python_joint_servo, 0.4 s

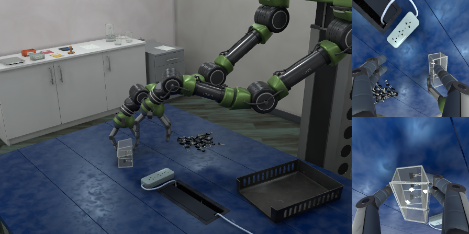R joints 1 48 43 -5 -48 -155, 813 -216 34, 8 18 -98, -94 34 -1, 52, tips 0 -34 145, 12 35 147, -12 36 147. L joints -18 49 62 11 -69 164, 758 -27 156, 3 -2 -100, 82 -57 4, 99, tips 0 59 146, 12 -58 147, -12 -58 147. Torso joints 445. Camera 1260 1281 817, -38 -84 -39, -91 42 -2
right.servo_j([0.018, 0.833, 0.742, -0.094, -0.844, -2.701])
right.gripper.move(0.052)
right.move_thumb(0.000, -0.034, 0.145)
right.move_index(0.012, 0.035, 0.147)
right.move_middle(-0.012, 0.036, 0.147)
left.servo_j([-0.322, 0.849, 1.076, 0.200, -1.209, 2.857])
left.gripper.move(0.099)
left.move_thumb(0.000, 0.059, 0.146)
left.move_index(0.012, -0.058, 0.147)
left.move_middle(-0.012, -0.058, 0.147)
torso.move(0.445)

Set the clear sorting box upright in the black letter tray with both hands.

right.servo_j([-0.049, 0.558, 1.230, -0.249, -1.093, -2.468])
right.gripper.move(0.037)
right.move_thumb(0.000, -0.019, 0.142)
right.move_index(0.012, 0.023, 0.145)
right.move_middle(-0.012, 0.024, 0.145)
left.servo_j([-0.379, 0.869, 0.953, 0.182, -1.110, 2.880])
left.gripper.move(0.100)
left.move_thumb(0.000, 0.060, 0.146)
